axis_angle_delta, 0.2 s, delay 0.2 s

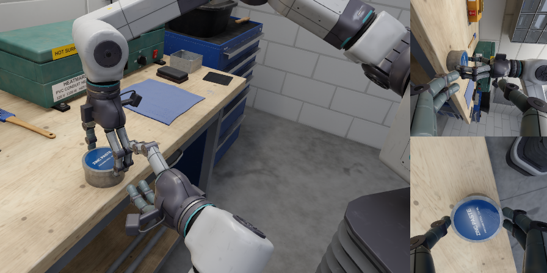R 633 -357 951, 0 0 -100, -50 86 0, 85, tips 0 -55 145, 12 47 147, -12 48 147. L 591 -221 1020, 34 -93 -15, 6 -14 99, 65, tips 0 42 145, 12 -40 147, -12 -40 147. Camera 663 201 1366, -35 -77 -53, -94 33 13

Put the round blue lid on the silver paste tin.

right position: 0.0 0.0 0.1; gripper: 8.8; thumb: 0.0 -0.1 0.0; index: 0.0 0.2 0.0; middle: 0.0 0.2 0.0
left position: 0.0 0.0 0.0; gripper: 6.6; thumb: 0.0 0.0 0.0; index: 0.0 0.0 0.0; middle: 0.0 0.0 0.0
